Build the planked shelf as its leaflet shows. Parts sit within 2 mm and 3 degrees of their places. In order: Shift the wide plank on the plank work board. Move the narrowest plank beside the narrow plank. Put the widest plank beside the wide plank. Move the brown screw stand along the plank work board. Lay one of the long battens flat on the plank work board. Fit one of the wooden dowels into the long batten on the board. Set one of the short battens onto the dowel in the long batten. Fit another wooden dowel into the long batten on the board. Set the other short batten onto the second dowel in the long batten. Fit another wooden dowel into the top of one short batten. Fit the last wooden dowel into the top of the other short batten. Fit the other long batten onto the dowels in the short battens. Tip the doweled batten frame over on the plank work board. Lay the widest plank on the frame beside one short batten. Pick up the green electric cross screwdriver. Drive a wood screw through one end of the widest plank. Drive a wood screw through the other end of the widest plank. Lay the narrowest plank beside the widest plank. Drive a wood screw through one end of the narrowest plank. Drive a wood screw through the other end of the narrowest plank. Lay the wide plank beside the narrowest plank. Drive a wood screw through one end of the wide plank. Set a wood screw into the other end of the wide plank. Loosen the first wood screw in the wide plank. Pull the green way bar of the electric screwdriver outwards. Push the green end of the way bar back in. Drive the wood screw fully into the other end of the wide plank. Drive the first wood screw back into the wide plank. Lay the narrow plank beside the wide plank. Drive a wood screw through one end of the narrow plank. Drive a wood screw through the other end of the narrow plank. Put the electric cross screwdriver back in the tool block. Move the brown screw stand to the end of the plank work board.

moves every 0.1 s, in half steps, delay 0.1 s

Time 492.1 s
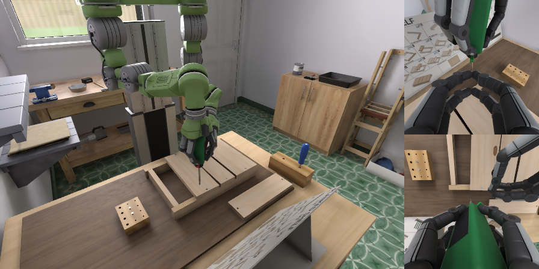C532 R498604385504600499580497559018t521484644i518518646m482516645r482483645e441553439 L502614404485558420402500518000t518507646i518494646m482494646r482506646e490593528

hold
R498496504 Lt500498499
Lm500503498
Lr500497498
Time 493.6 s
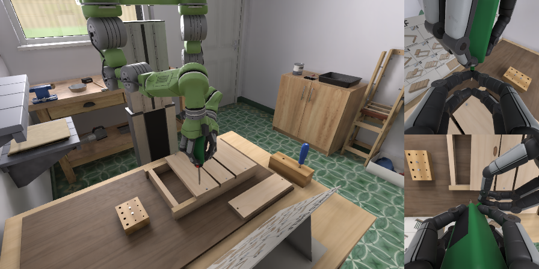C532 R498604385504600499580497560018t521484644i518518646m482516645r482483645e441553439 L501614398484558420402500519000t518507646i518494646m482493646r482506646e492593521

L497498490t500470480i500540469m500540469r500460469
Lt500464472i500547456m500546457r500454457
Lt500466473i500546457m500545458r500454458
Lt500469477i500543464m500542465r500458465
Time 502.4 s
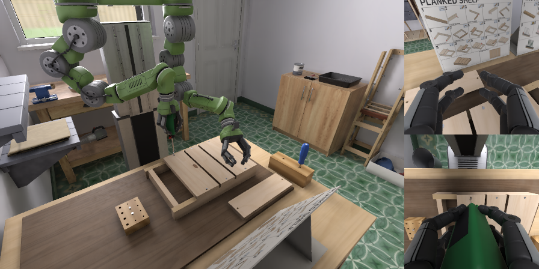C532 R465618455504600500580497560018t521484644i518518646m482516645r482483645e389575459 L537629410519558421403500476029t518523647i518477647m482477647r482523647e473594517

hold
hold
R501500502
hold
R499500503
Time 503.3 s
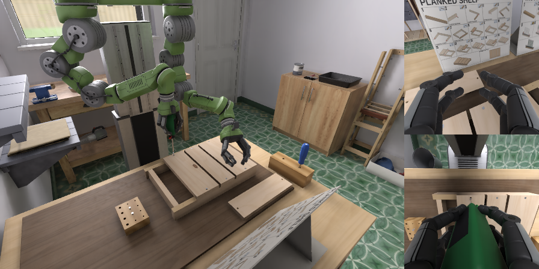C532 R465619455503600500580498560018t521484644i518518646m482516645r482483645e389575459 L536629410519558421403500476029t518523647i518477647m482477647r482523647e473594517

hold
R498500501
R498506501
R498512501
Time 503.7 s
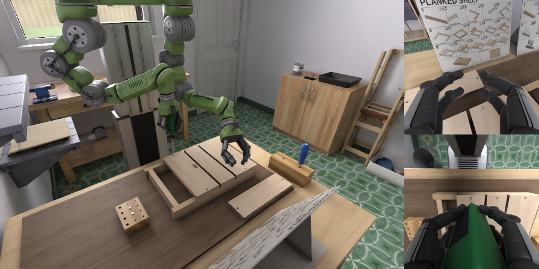C532 R465619455503600500580497560018t521484644i518518646m482516645r482483645e389575459 L536629410519558421403500476029t518523647i518477647m482477647r482523647e473594517

R498518501
R498522501
R497526499
R495528499
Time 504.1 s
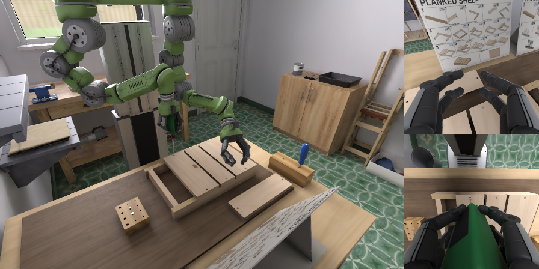C532 R466619456504600500580497560018t521484644i518518645m482516645r482483645e389576459 L536629410519558421403500476029t518523647i518477647m482477647r482523647e473593517

R495530499
hold
hold
R496530500
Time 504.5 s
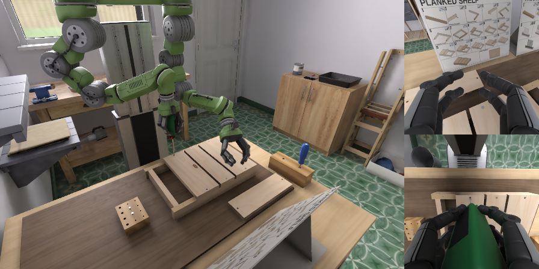C532 R466619455504600500580497560018t521484644i518518645m482516645r482483645e389576459 L536629410519558421403500476029t518523647i518477647m482477647r482523647e473593517

hold
hold
hold
hold
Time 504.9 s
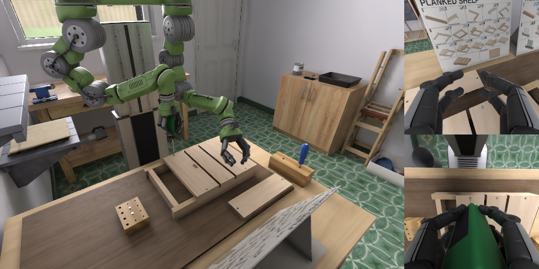C532 R466620456504600500580497560018t521484644i518518645m482516645r482483645e389576459 L536629410519558421403500476029t518523647i518477647m482477647r482523647e473594517

R496528500
R496530500
hold
hold
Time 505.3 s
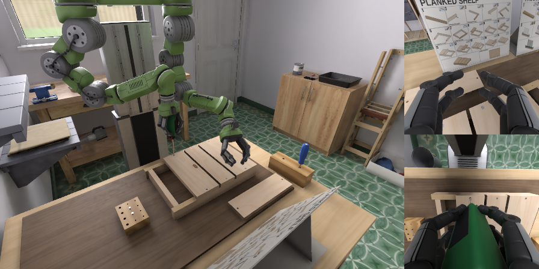C532 R466620456504600500580497560018t521484644i518518645m482516645r482483645e389576459 L536629410519558421403500476029t518523647i518477647m482477647r482523647e473594517

hold
R496530498
hold
hold
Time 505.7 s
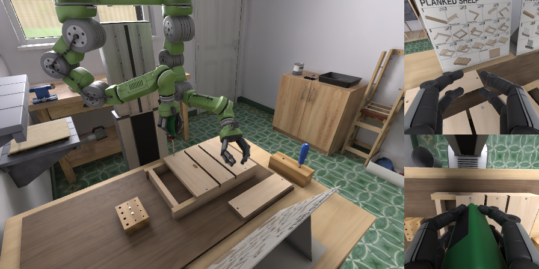C532 R466620456504600500580497561018t521484644i518518645m482516645r482483645e389576459 L536629410519558421403500476029t518523647i518477647m482477647r482523647e473594517

R496528500
R496528500
hold
hold
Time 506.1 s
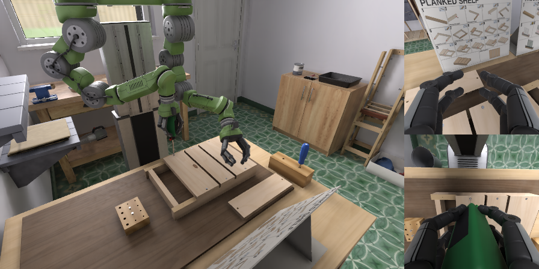C532 R466621456504600500580497561018t521484644i518518645m482516645r482483645e389577459 L536629410519558421403500476029t518523647i518477647m482477647r482523647e473594517

hold
hold
R497526499
R497528499
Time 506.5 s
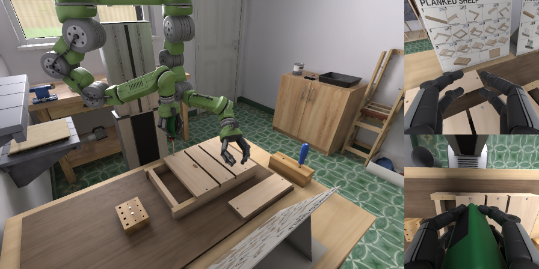C532 R465621456504600500579497561018t521484644i518518645m482516645r482483645e389577459 L536629410519558421403500476029t518523647i518477647m482477647r482523647e473594517

hold
R495528499
hold
R496530500
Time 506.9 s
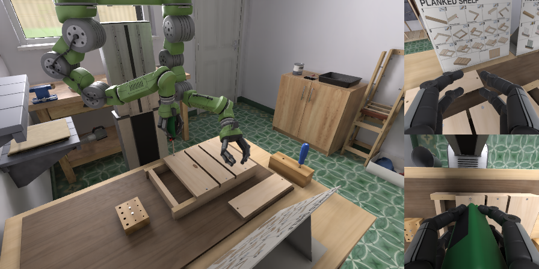C532 R466621456503600500579497561018t521484644i518518645m482516645r482483645e389577459 L536629410519558421403500476029t518523647i518477647m482477647r482523647e473594517

hold
hold
hold
R496528498
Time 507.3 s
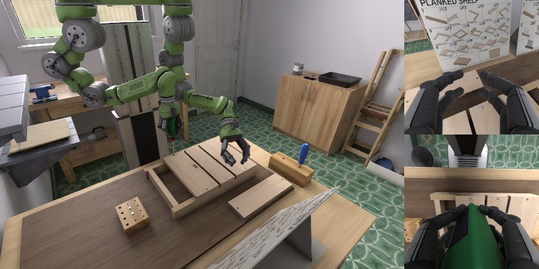C532 R466622456504600500579497561018t521484644i518518645m482516645r482483645e389577459 L536629410519558421403500476029t518523647i518477647m482477647r482523647e473593517

R496530498
hold
hold
hold
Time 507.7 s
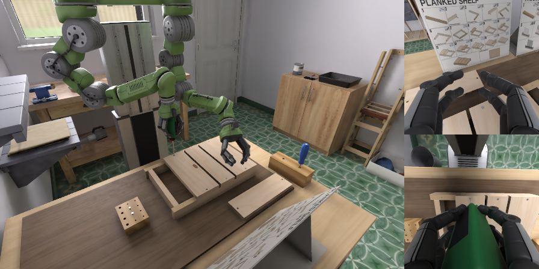C532 R466622456503600500579497561018t521484644i518518645m482516645r482483645e389577459 L536629410519558421403500476029t518523647i518477647m482477647r482523647e473593517

R496528500
R496528500
hold
R496528500
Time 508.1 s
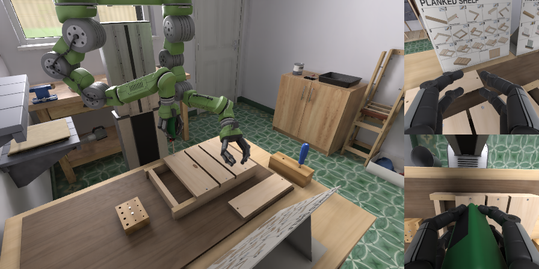C532 R466623456504600500579497561018t521484644i518518645m482516645r482483645e389577459 L536629410519558421403500476029t518523647i518477647m482477647r482523647e473594517

hold
R497530499
hold
hold
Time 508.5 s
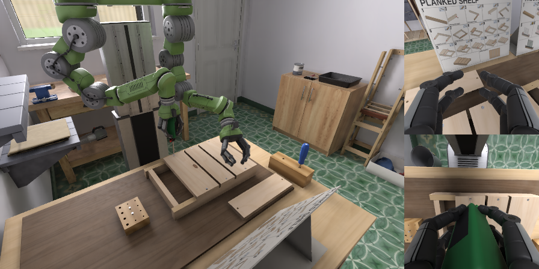C532 R466623456504600500579497561018t521484644i518518645m482516645r482483645e389578459 L536629410519558421403500476029t518523647i518477647m482477647r482523647e473593517

hold
R495528499
R495530499
hold
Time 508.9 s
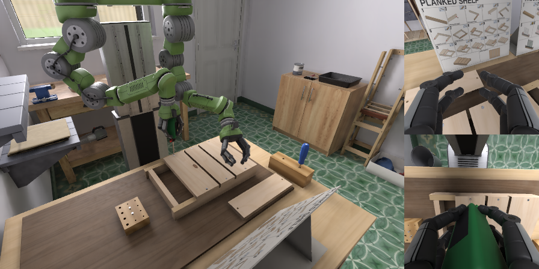C532 R466623456503600500579497561018t521484644i518518645m482516645r482483645e389578459 L536629410519558421403500476029t518523647i518477647m482477647r482523647e473594517

hold
hold
hold
R496530500
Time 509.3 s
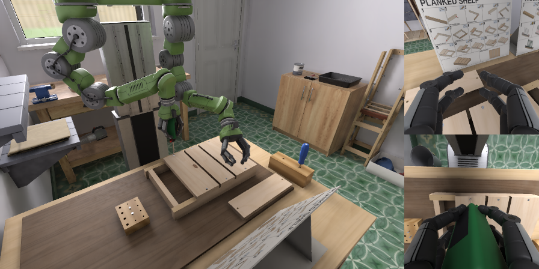C532 R466623456504600500579497561018t521484644i518518645m482516645r482483645e389578459 L536629410519558421403500476029t518523647i518477647m482477647r482523647e473594517

hold
hold
hold
R496530498
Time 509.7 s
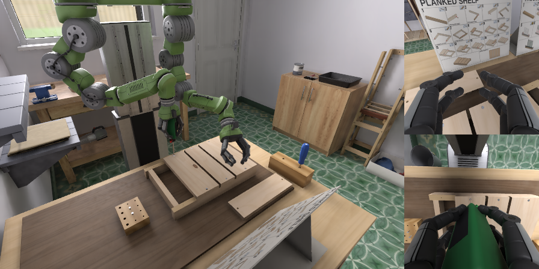C532 R466624456504600500579497562018t521484644i518518646m482516645r482483645e389578459 L536629410519558421403500476029t518523647i518477647m482477647r482523647e473593517

hold
hold
R496510500
R495488499
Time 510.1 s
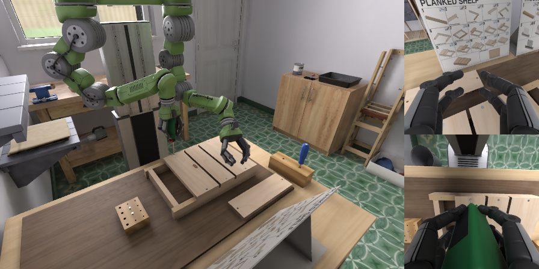C532 R466624456504600500579497562018t521484644i518518645m482516645r482483645e389578459 L536628410519558421403500476029t518523647i518477647m482477647r482523647e473593517

R500464496
R505444488
R521454460
R538474430
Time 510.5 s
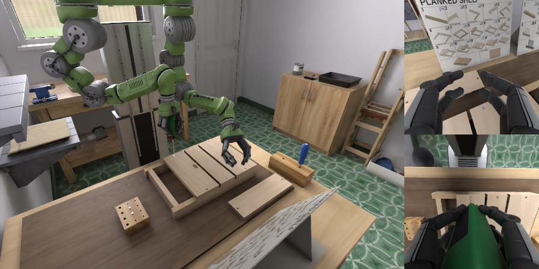C532 R466618454503600500580497560018t521484644i518519646m482516645r482483645e389575459 L537629410519558421403500476029t518523647i518477647m482477647r482523647e473594517

R555492407
R563502397
R568506392
R569502394
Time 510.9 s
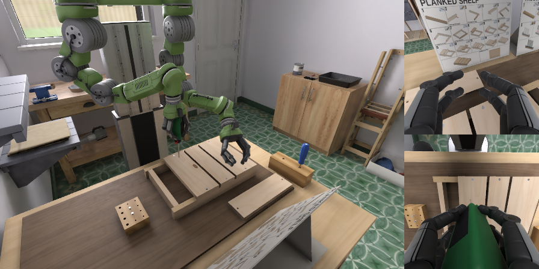C532 R476615437503600500580497560018t521484644i518519646m482516645r482483645e403574457 L536629410519558421403500476029t518523647i518477647m482477647r482523647e473594517

R571496398
R571492402
R571486407
R570484412e582484442 Le499510503
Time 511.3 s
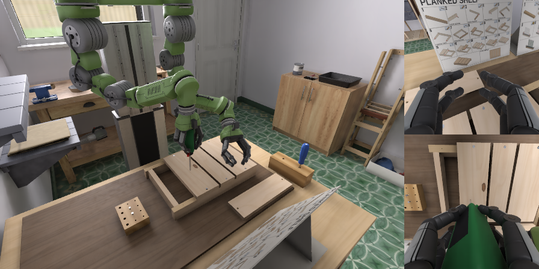C532 R490616416502600501580498560018t521484644i518518646m482516645r482483645e421572447 L537629410519558421403500476029t518523647i518477647m482477647r482523647e473593518

R564488427e572488449 Le502504499
R555498443
R534514467
R514524488
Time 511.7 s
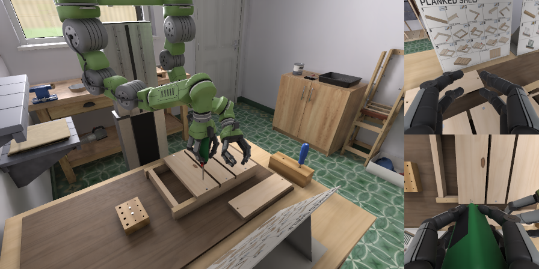C532 R503615400502600501580498560018t521484644i518518646m482516645r482483645e436568436 L537629410519558421403500476029t518523647i518477647m482477647r482523647e473594518

R500520500
hold
hold
hold
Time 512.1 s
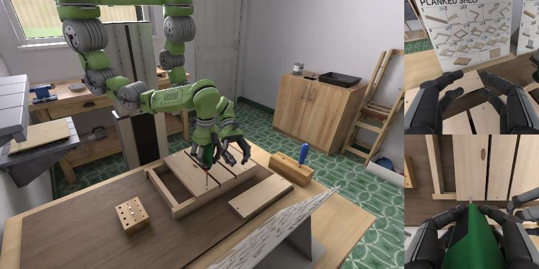C532 R505618398503600500580498560018t521484644i518518646m482516645r482483645e437570435 L536629410519558421403500476029t518523647i518477647m482477647r482523647e473594518

R498508501
R500518500
R498522501
R498518501
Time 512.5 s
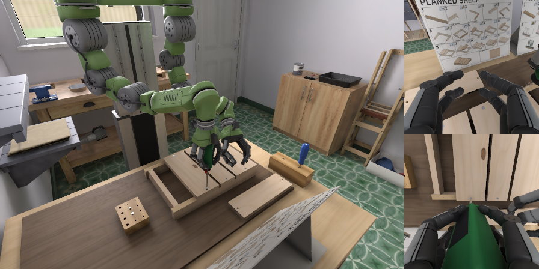C532 R506621398503600500580498560018t521484644i518518646m482516645r482483645e437571436 L537629410519558421403500476029t518523647i518477647m482477647r482523647e473594518

R497510502
hold
hold
hold
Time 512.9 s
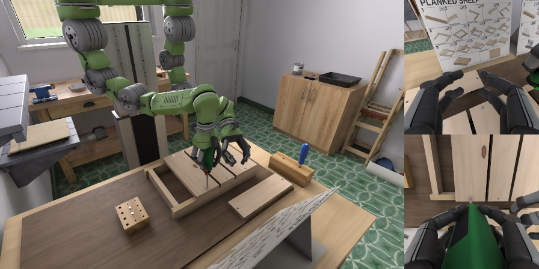C532 R506622398504600499580497560018t521484644i518518646m482516645r482483645e437571436 L536629410519558421403500476029t518523647i518477647m482477647r482523647e473594518

hold
hold
R497508502
R497512502
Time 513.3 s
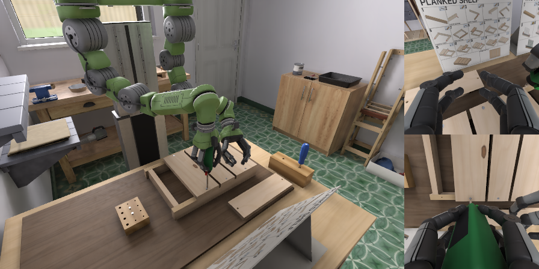C532 R506622398503600500580497560018t521484644i518518646m482516645r482483645e437571435 L537629410519558421403500476029t518523647i518477647m482477647r482523647e473594517

R497518502
R495524503
R495530503
R494534501
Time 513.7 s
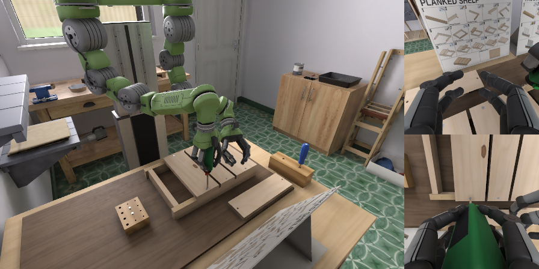C532 R506622398504600499580497560018t521484644i518518646m482516645r482483645e437571435 L536629410519558421403500476029t518523647i518477647m482477647r482523647e473594517

R494536501
R496538500
hold
hold
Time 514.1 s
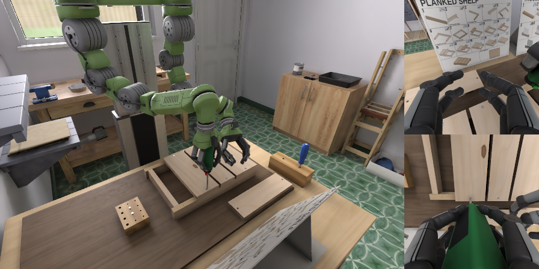C532 R506622398504600499580497560018t521484644i518518646m482516645r482483645e437571435 L536628411519558421403500476029t518523647i518477647m482477647r482523647e473594517

R494538501
hold
hold
hold
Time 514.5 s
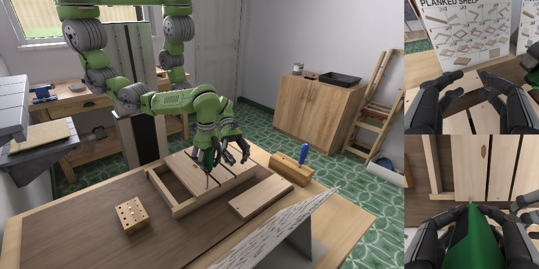C532 R506622398504600499580497560018t521484644i518518646m482516645r482483645e438571435 L536629411519558421403500476029t518523647i518477647m482477647r482523647e473594517

hold
hold
hold
hold
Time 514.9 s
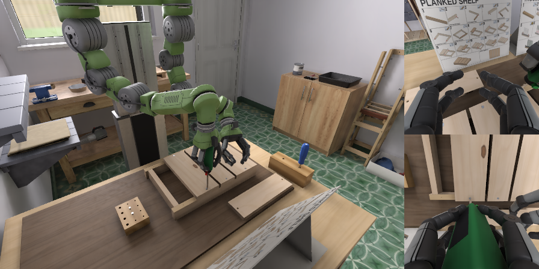C532 R506622398504600499580497560018t521484644i518518646m482516645r482483645e438571435 L536628411519558421403500476029t518523647i518477647m482477647r482523647e473594517

R494536501
hold
hold
R494538501
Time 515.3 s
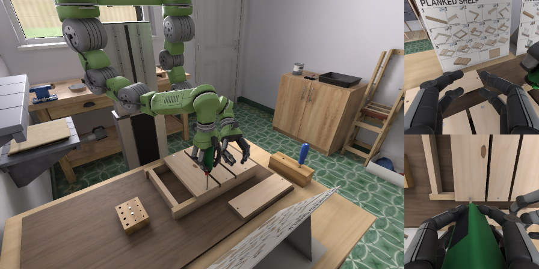C532 R506622398504600499580497560018t521484644i518518646m482516645r482483645e437571435 L536629411519558421403500476029t518523647i518477647m482477647r482523647e473594517

hold
hold
hold
hold
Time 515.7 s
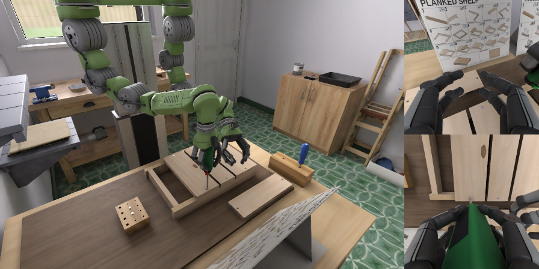C532 R506622398504600499580497560018t521484644i518518646m482516645r482483645e437571435 L536628411519558421403500476029t518523647i518477647m482477647r482523647e473594517

hold
hold
hold
hold
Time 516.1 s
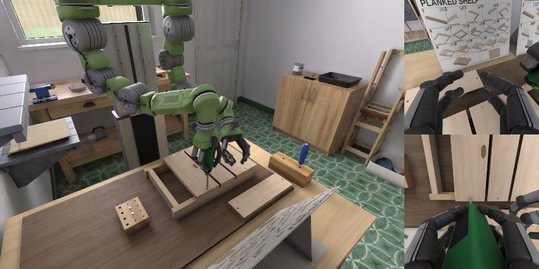C532 R506622398504600499580497560018t521484644i518518646m482516645r482483645e437571435 L536628411519558421403500476029t518523647i518477647m482477647r482523647e473594517

hold
hold
hold
hold
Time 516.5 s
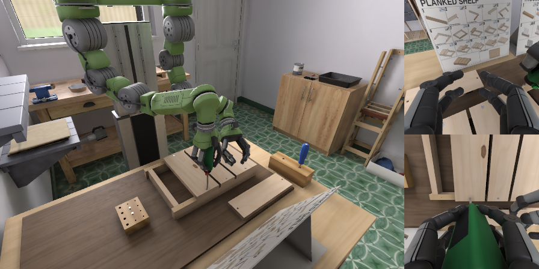C532 R506622398504600499580497560018t521484644i518518646m482516645r482483645e437571435 L536628411519558421403500476029t518523647i518477647m482477647r482523647e473594517

hold
hold
hold
hold
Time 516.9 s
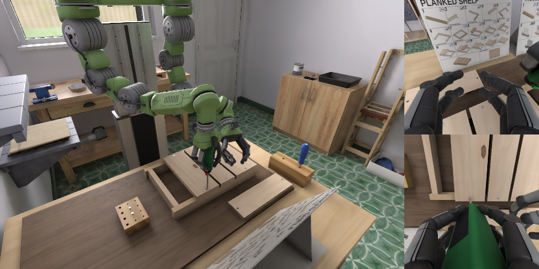C532 R506622398504600499580497560018t521484644i518518646m482516645r482483645e437571435 L536628411519558421403500476029t518523647i518477647m482477647r482523647e473594517

hold
hold
hold
hold
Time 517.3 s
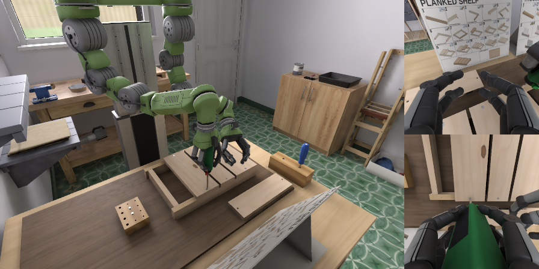C532 R506622398504600499580497560018t521484644i518518646m482516645r482483645e437571435 L536628411519558421403500476029t518523647i518477647m482477647r482523647e473594517

hold
hold
hold
hold
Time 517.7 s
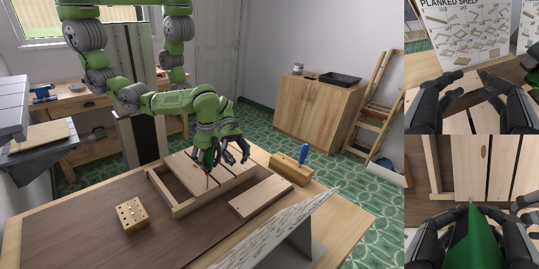C532 R506622398504600499580497560018t521484644i518518646m482516645r482483645e437571435 L536628411519558421403500476029t518523647i518477647m482477647r482523647e473594517

hold
hold
hold
hold
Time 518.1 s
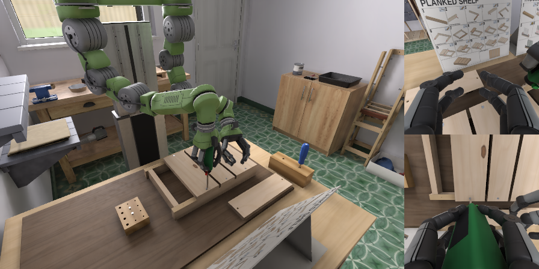C532 R506622398504600499580497560018t521484644i518518646m482516645r482483645e437571435 L536628411519558421403500476029t518523647i518477647m482477647r482523647e473594517

R494516501
R494496501
R497478499
R497464499
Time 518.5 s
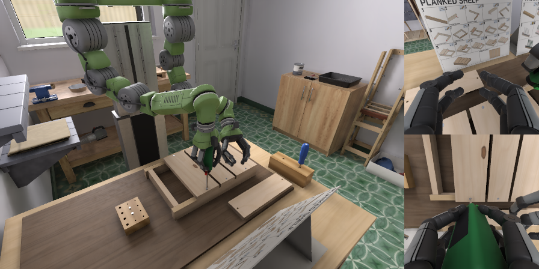C532 R506622399503600500580498560018t521484644i518519646m482516645r482483645e437571435 L536629410519558421403500476029t518523647i518477647m482477647r482523647e473594517

R495466503
hold
R496494505
hold
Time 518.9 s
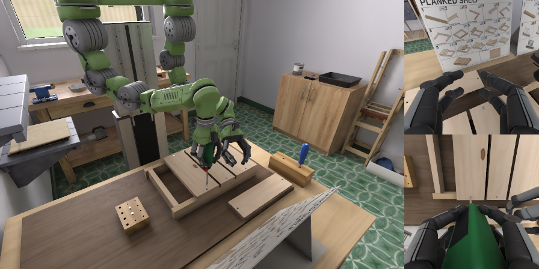C532 R505617398503600500580498560018t521484644i518518646m482516645r482483645e437569436 L537629410519558421403500476029t518523647i518477647m482477647r482523647e473594518

hold
hold
R499498498
hold
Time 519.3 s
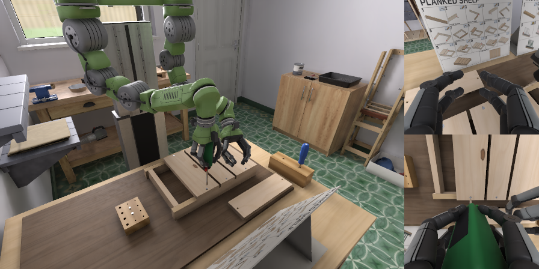C532 R506618398503600500580498560018t521484644i518518646m482516645r482483645e437569435 L537629410519558421403500476029t518523647i518477647m482477647r482523647e473594518

hold
R497498502
hold
hold
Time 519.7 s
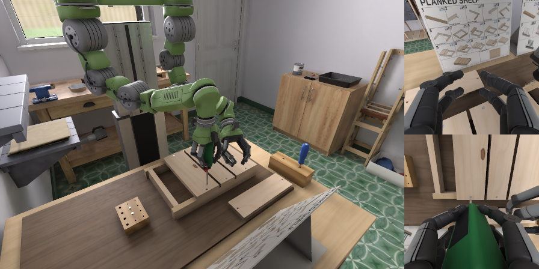C532 R506618398503600500580498560018t521484644i518518646m482516645r482483645e437569435 L536629410519558421403500476029t518523647i518477647m482477647r482523647e473594518

R497506502
R494512506
R494516506
R496514505
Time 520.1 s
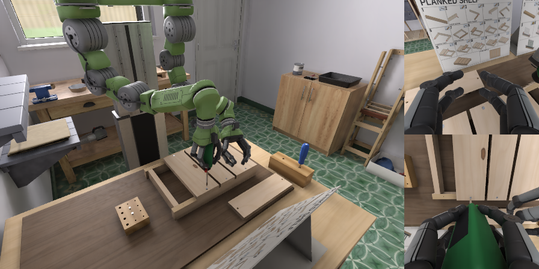C532 R505619398503600500580498560018t521484644i518518646m482516645r482483645e437570436 L537629410519558421403500476029t518523647i518477647m482477647r482523647e473594518

hold
hold
hold
hold
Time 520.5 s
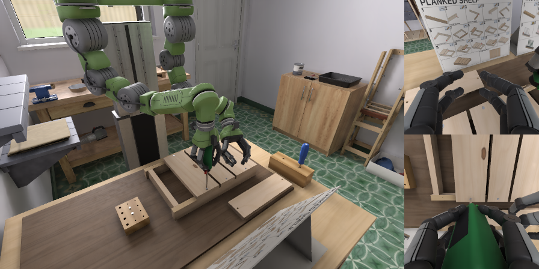C532 R505621399503600500580498560018t521484644i518518646m482516645r482483645e436571436 L537629410519558421403500476029t518523647i518477647m482477647r482523647e473594518

hold
R495496503
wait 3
R498498501
R500500500
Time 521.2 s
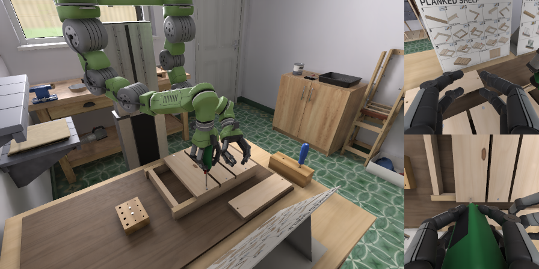C532 R505621399503600500580498560018t521484644i518518646m482516645r482483645e436571436 L537629410519558421403500476029t518523647i518477647m482477647r482523647e473594518

R500502500
R498506501
R497506502
R497506502
